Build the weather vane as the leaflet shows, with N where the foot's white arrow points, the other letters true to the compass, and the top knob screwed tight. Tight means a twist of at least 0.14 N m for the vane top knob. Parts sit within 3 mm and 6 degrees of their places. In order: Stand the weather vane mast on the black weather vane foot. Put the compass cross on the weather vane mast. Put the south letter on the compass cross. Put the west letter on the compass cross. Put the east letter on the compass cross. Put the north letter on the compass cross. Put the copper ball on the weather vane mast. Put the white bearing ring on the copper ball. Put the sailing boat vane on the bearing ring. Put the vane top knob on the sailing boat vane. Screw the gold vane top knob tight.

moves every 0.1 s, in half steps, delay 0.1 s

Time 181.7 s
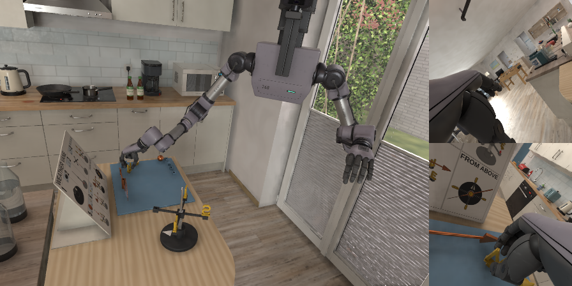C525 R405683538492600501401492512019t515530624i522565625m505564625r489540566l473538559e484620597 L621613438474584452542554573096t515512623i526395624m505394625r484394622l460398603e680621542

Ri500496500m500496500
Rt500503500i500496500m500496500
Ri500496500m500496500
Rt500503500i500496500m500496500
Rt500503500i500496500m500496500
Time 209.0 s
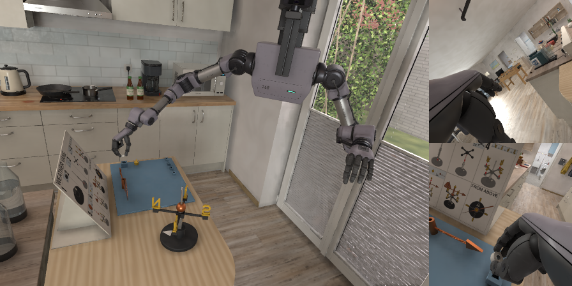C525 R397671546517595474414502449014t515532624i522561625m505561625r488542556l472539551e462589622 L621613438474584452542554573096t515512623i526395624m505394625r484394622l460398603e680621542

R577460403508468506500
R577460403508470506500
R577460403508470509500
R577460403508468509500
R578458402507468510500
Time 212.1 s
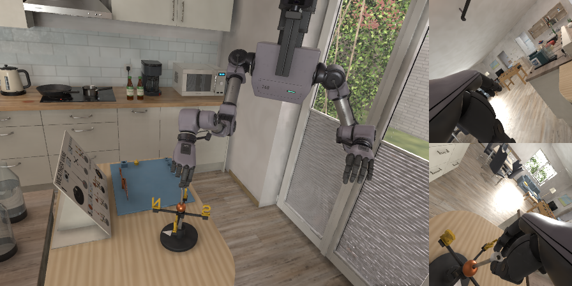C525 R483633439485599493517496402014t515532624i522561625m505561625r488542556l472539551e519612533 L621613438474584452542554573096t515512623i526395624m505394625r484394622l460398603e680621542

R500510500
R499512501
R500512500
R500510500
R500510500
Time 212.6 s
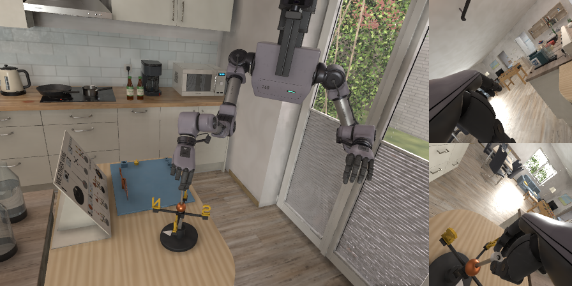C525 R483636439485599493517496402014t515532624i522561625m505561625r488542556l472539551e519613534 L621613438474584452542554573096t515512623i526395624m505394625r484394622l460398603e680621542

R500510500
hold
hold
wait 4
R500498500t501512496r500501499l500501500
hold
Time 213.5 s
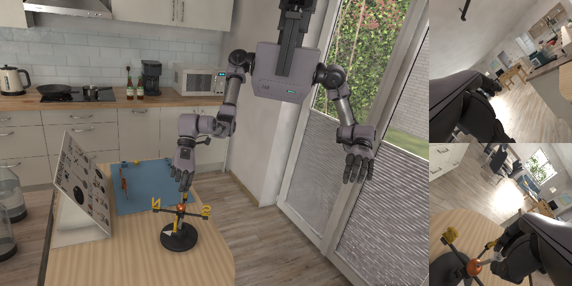C525 R483637439485599493517496402014t515532624i522561625m505561625r488542556l472540551e519613534 L621613438474584452542554573096t515512623i526395624m505394625r484394622l460398603e680621542

hold
hold
R500518500
R500534500
R501548501
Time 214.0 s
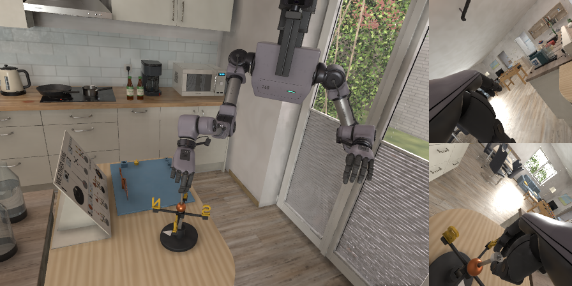C525 R483639439485599493517496402014t515532624i522561625m505561625r488543555l472540551e519613534 L621613438474584452542554573096t515512623i526395624m505394625r484394622l460398603e680621542

R500550500
R500548500
R500542500t501510498i500495499m500495498
R500526500t500503499i500498499m500498499
R500512500t500499500i500501500m500501500
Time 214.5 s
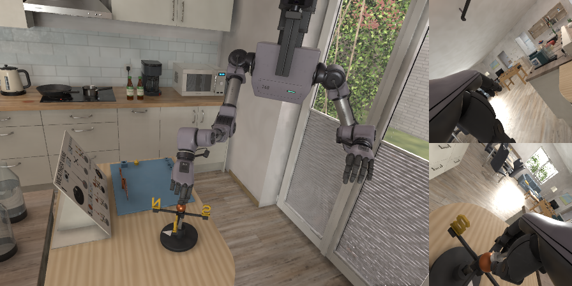C525 R483651439485599493517496402015t514531624i522561625m505561625r488543555l472540551e519615537 L621613438474584452542554573096t515512623i526395624m505394625r484394622l460398603e680621542

hold
Ri500501500m500501500
Rt500499500i500501500m500501500
Rt500497500i500503500m500503500
Rt500496500i500504500m500504500
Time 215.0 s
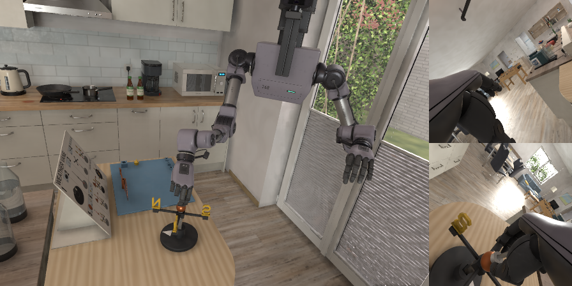C525 R483652439485599493517496402019t514529624i522563625m505563625r488543555l472540551e519615537 L621613438474584452542554573096t515512623i526395624m505394625r484394622l460398603e680621542

Ri500504500m500504500r500499502l500499501
Ri500503500m500503500r500499505l500499504
R492492500i500502500r500499506l500499504
R479478498t501500500r500499505l500499505
R454470509500504500500i500501500r500499505l500499504
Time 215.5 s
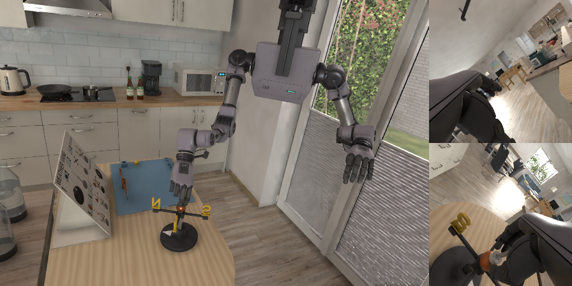C525 R481650439485599493517495402027t514526624i522568625m505568625r488542561l473539556e518615537 L621613438474584452542554573096t515512623i526395624m505394625r484394622l460398603e680621542

R433472531501512499500r500499504l500499504
R418482559502520496500r500499503
R409492578503526494500r500499502
R408498586502528493500
R407500591502530493500
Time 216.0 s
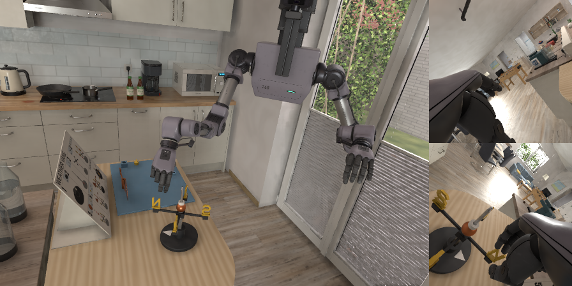C525 R460645454488599497498496400027t515526624i522568625m505568625r489540566l473538559e504618547 L621613438474584452542554573096t515512623i526395624m505394625r484394622l460398603e680621542

R408500592502530493500
R408502589502528493500
R408508589500528494500
R408516589500530494500
R413530585500528494500
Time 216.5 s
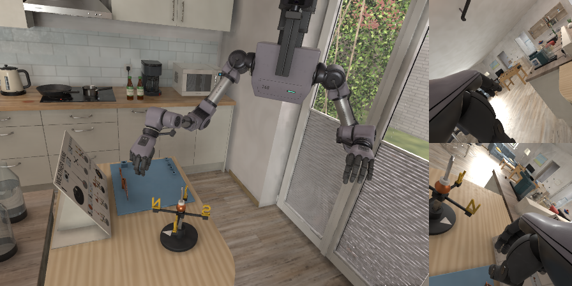C525 R436647479493600500472498404027t515526624i522568625m505568625r489540566l473538559e485618570 L621613438474584452542554573096t515512623i526395624m505394625r484394622l460398603e680621542

R416546583500526494500
R417558581500526494500
R420566578497526494500
R429568570499524496500
R438568562500520497500
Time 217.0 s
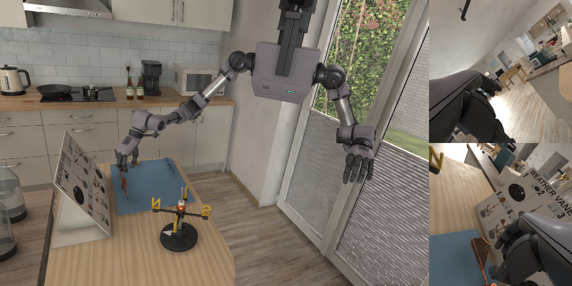C525 R414662500499600501450500413027t515526624i522568625m505568625r489540566l473538559e475614586 L621613438474584452542554573096t515512623i526395624m505394625r484394622l460398603e680621542

R456564543499514499500
R478554523
R497538506500502500500
R501516499
R500502500
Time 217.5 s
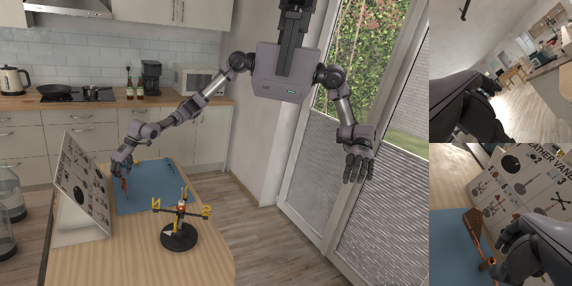C525 R409674505500600500444500417027t515526624i522568625m505568625r489540566l473538559e475614585 L621613438474584452542554573096t515512623i526395624m505394625r484394622l460398603e680621542

R500500500
hold
R501508499
R500520500
R500532500
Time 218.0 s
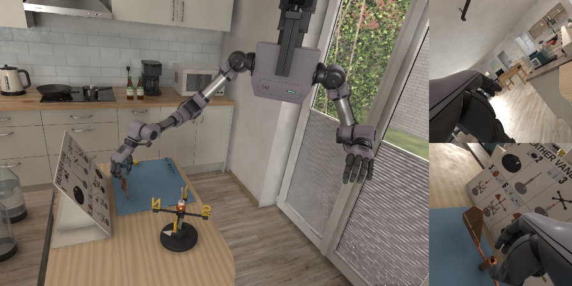C525 R408676506500600500444500417027t515526624i522568625m505568625r489540566l473538559e476614585 L621613438474584452542554573096t515512623i526395624m505394625r484394622l460398603e680621542

R500536500
R500526500
R500514500
hold
hold
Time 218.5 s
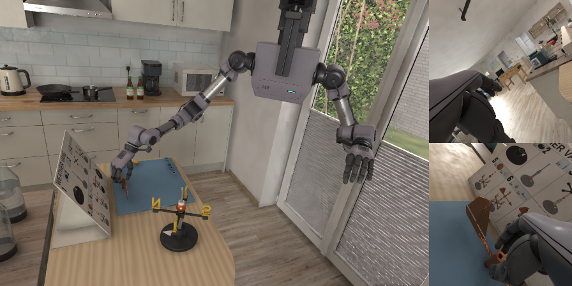C525 R408682505500600500444500417027t515526624i522568625m505568625r489540566l473538559e477615582 L621613438474584452542554573096t515512623i526395624m505394625r484394622l460398603e680621542

Rt500502500i500498500m500497500
Rt500504500i500496500m500495500
hold
Rt500503500i500496500m500495500
Rt500503500i500496500m500495500
Ri500496500m500495500
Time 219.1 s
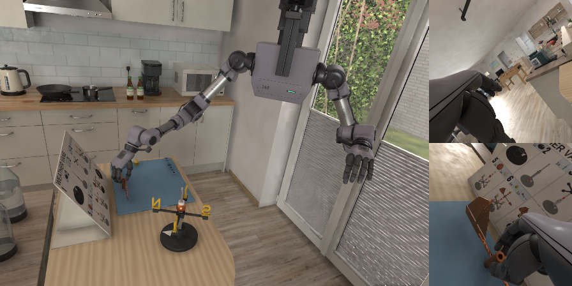C525 R408681505500600500444500417018t515530624i522564625m505562625r489540566l473538559e477615582 L621613438474584452542554573096t515512623i526395624m505394625r484394622l460398603e680621542

Rt500503500i500496500m500495500
Rt500503500i500496500m500499500
Rt500499500i500496500
Rm500501499
Rt501509498i500496499m500494498r500500499l500500499
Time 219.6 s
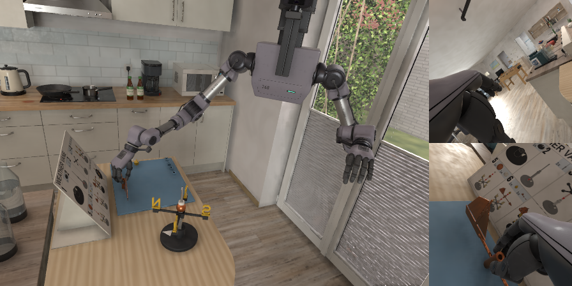C525 R408681505500600500444500417014t515530624i521558626m505559625r489540566l473538559e477615582 L621613438474584452542554573096t515512623i526395624m505394625r484394622l460398603e680621542

Rt501517495i499493497m500490496r500500497l500500497
R500492500m500491497
R500474500t501517495i499492497m500491496r500500497
R500456500t501517494i499491497m500491496r500500497l500500498
R500446500t502518494l500500498
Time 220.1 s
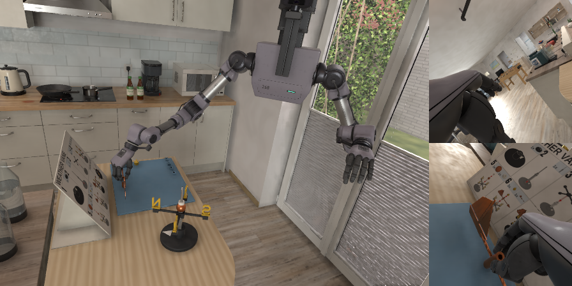C525 R409677505500600500444500417009t515533624i521558625m505557625r489540562l473538556e476615584 L621613438474584452542554573096t515512623i526395624m505394625r484394622l460398603e680621542

R499444501t502519493i499491496m500490495r500500497l500500498
R499448499t502521492i499489495m500488494r500501497l500500498
R500466500t502523491l500501498
R500484500r500501498l500501498
Rr500501498l500501498
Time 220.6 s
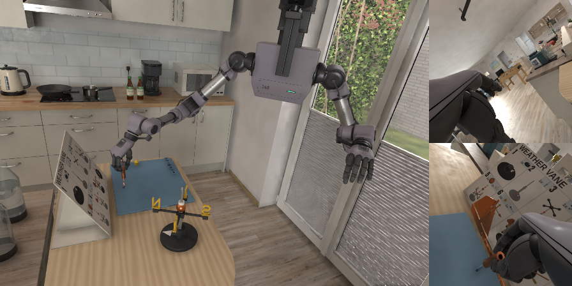C525 R409667506500600500444500417009t515534624i521558625m505557625r488541558l473539553e473612589 L621613438474584452542554573096t515512623i526395624m505394625r484394622l460398603e680621542

hold
R499498499
Rm500487493r500501499l500501499
R502498496
R510490478
R518478454500498500500
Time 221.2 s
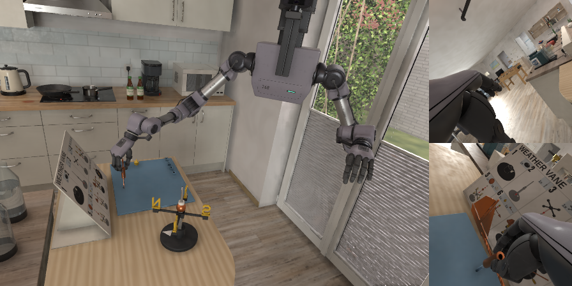C525 R409666504500600500444500417008t515534624i521558625m505557625r488543556l472540551e474613587 L621613438474584452542554573096t515512623i526395624m505394625r484394622l460398603e680621542

R526464425500496503500
R533456405500496503500
R543448393501494501500
R549444388501494501500
R557442391501494501500
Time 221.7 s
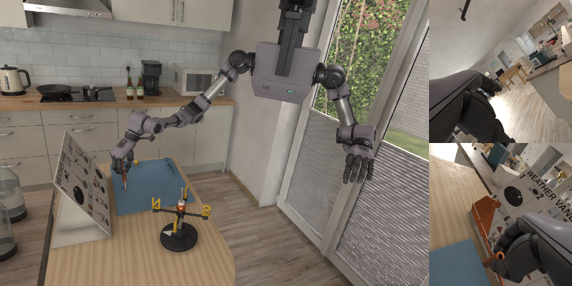C525 R419654479499600500448500415008t515534624i521558625m505557625r488543556l472540551e481614564 L621613438474584452542554573096t515512623i526395624m505394625r484394622l460398603e680621542

R564444401501494504500
R575440404501494504500
R585440412500494503500
R591442422501494501500
R598442429501494501500
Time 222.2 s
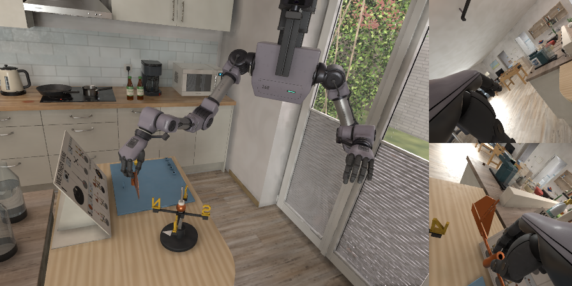C525 R439639455496600501453499412008t515534624i521558625m505557625r488543556l472540551e495610542 L621613438474584452542554573096t515512623i526395624m505394625r484394622l460398603e680621542

R602442440500494503500
R607442448500494503500
R612446460501494501500
R616446464501494501500
R613452470501494501500
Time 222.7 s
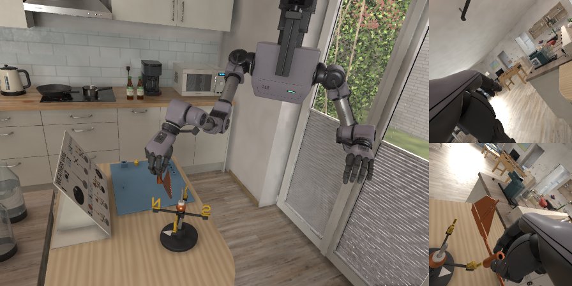C525 R468624443493600501457498410008t515534624i521558625m505557625r488543556l472540551e515608530 L621613438474584452542554573096t515512623i526395624m505394625r484394622l460398603e680621542

R600464473501494501500
R563494483
R533518492500498500500
R508522500
hold
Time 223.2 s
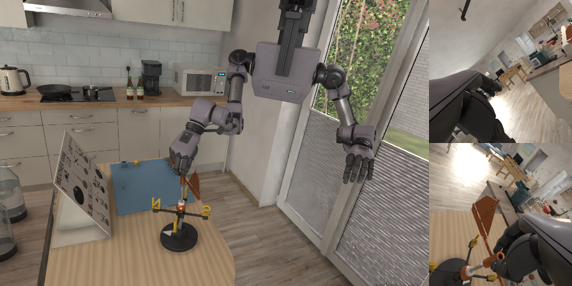C525 R483623439493600501460498408008t515534624i521558625m505557625r488543556l472540551e527607527 L621613438474584452542554573096t515512623i526395624m505394625r484394622l460398603e680621542

R499500499
hold
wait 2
R500502500
R500506500501498499500
R500510500
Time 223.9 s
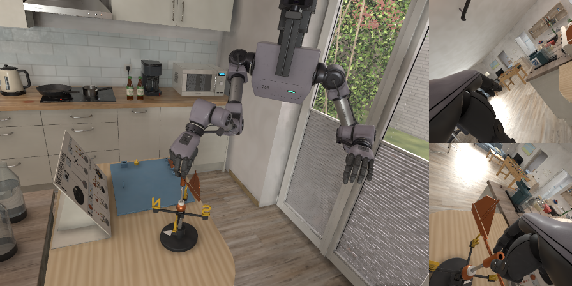C525 R483624439493600502461499408008t515534624i521558625m505557625r488543556l472540551e527607527 L621613438474584452542554573096t515512623i526395624m505394625r484394622l460398603e680621542

R499508499
R500508500
R500510500
R500510500
R500510500
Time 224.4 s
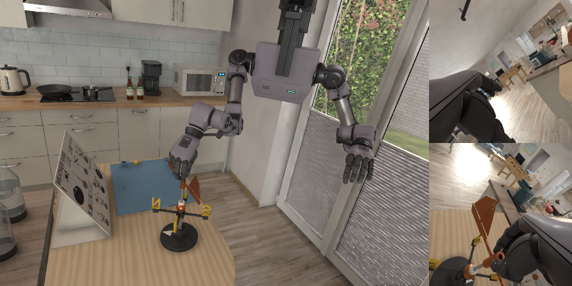C525 R483627439493600502461499408008t515534624i521558625m505557625r488543556l472540551e527608528 L621613438474584452542554573096t515512623i526395624m505394625r484394622l460398603e680621542

R500508500t501522491i499490497m500487493
R499508499
R499506499
hold
hold
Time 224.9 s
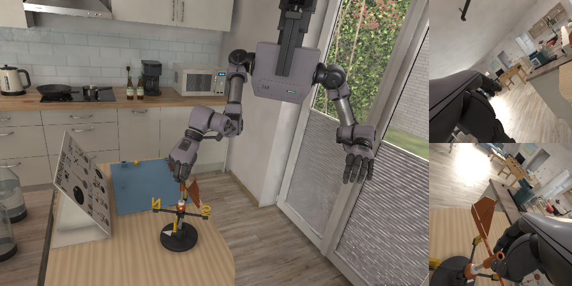C525 R483629439493600502461499408008t515534624i521558625m505557625r488543556l472540551e527609529 L621613438474584452542554573096t515512623i526395624m505394625r484394622l460398603e680621542

hold
R500512500
R500526500
R500540500
R500542500
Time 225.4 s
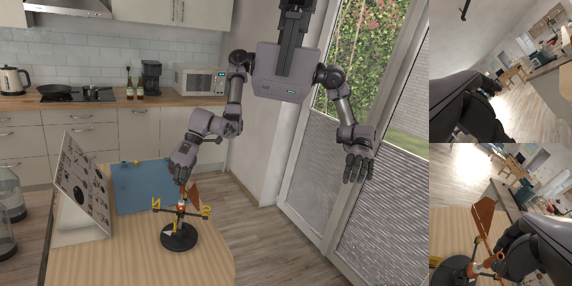C525 R483633439493600502461499408008t515534624i521558625m505557625r488543556l472540551e527610530 L621613438474584452542554573096t515512623i526395624m505394625r484394622l460398603e680621542

R500540500
R500532500t500517494i499492497m500489495
R500520500t500506498i500497499m500496498
R499510501t500499500i500501500m500501500
hold
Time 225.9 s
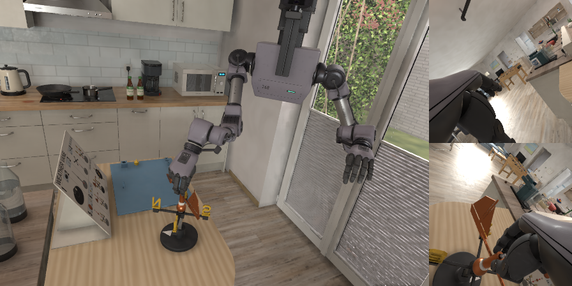C525 R483641439493600502461499408011t515533624i521559625m505558625r488543556l472540551e527612532 L621613438474584452542554573096t515512623i526395624m505394625r484394622l460398603e680621542

Ri500501500m500501500
Rt500500499i500501500
Rt500498500i500503500m500503500
Rt500494500i501508500m500508499r500499503l500499502
Rt500494501i501507500r500498506l501498505
Rt500497501i500504500m500504500r500497507l501498506
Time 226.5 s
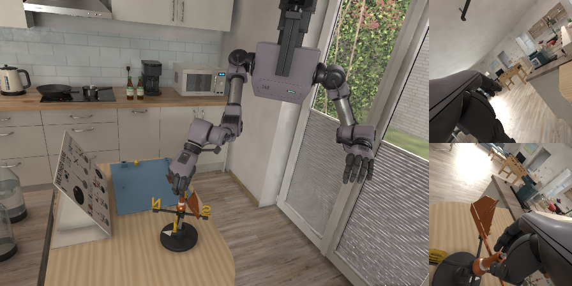C525 R483641439493600502461499408024t515527624i522566625m505566625r488541559l473539553e527612532 L621613438474584452542554573096t515512623i526395624m505394625r484394622l460398603e680621542

R501488499r500499506l500499505
R503466500t500501500r500500504l500500504
R482452495500498500500t500497500i500503500m500503500r500500503
R441456489500496500500t500494500i501507500m500507500
R405466503500492500500t500494500
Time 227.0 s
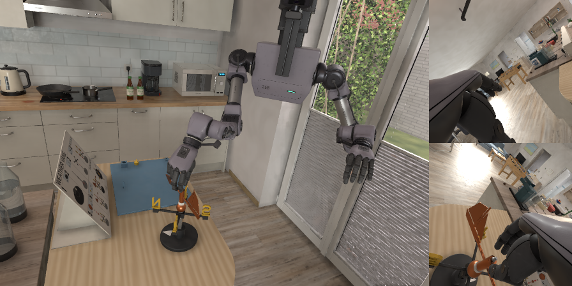C525 R478633438493600502462499407030t515524625i523570625m505569625r489540566l473538559e522609529 L621613438474584452542554573096t515512623i526395624m505394625r484394622l460398603e680621542

R391484535500486497500i500504500
R393496570500484497500
R408500595499482499500
R422502607499480499500
R427502616500480497500
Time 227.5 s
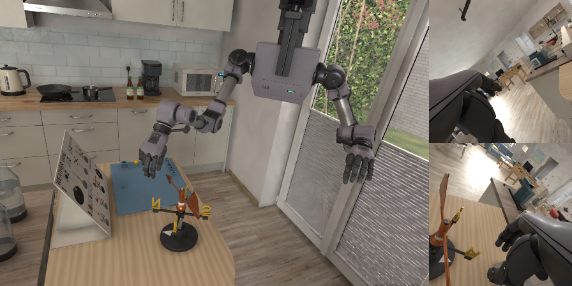C525 R452631456494600500477499403038t515521624i523574625m505573625r489540566l473538559e498613544 L621613438474584452542554573096t515512623i526395624m505394625r484394622l460398603e680621542

R428500614500480497500
R428500614500480497500
R428502617500480497500
R429504619500480497500
R434512617500480497500
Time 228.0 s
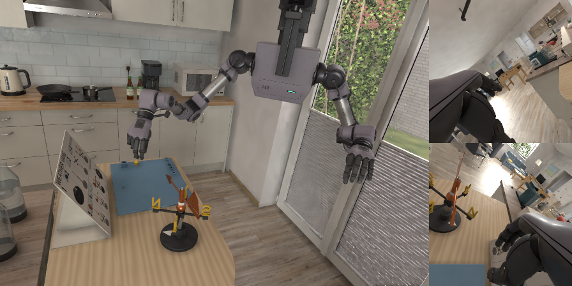C525 R434631487495600500495499400038t515521624i523574625m505573625r489540566l473538559e470609579 L621613438474584453542554573096t515512623i526395624m505394625r484394622l460398603e680621542

R436522620502480496500
R444536619500482494500
R452550614499484496500
R459564613500484497500
R464574612500484497500
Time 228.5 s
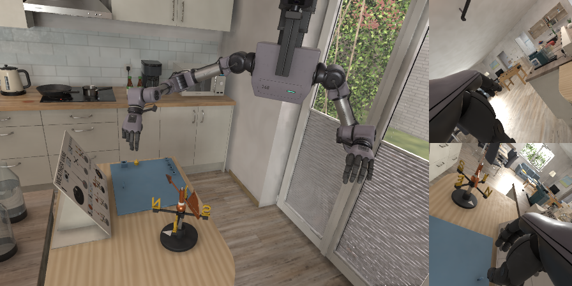C525 R420642517498600500513500401038t515521624i523574625m505573625r489540566l473538559e453579612 L621613438474584453542554573096t515512623i526395624m505394625r484394622l460398603e680621542

R468578608500486497500
R470580609500486497500
R471580611500486497500
R471580611501484499500
R473576601501484499500
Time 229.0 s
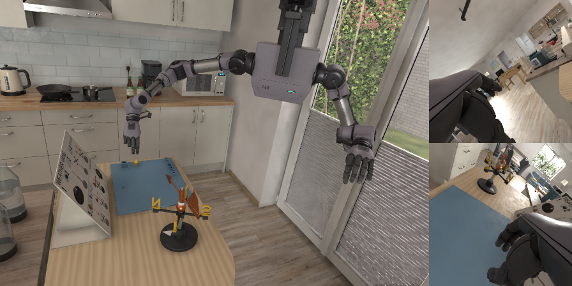C525 R412663546499600500526500403038t515521624i523574625m505573625r489540566l473538559e453573617 L621613438474584452542554573096t515512623i526395624m505394625r484394622l460398603e680621542

R476576592501486499500
R484570569501490499500
R493560536
R498540510501498501500
R500518500
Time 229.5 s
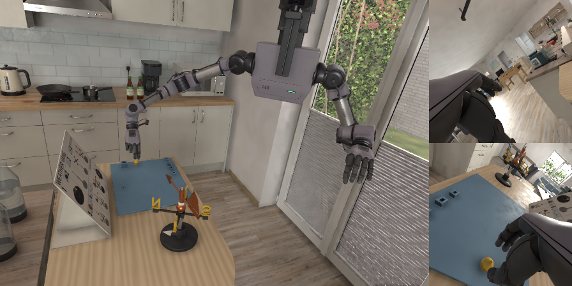C525 R408678561501600499533499406038t515521624i523574625m505573625r489540566l473538559e458587614 L621613438474584452542554573096t515512623i526395624m505394625r484394622l460398603e680621542

hold
hold
hold
R499518499
R497534500
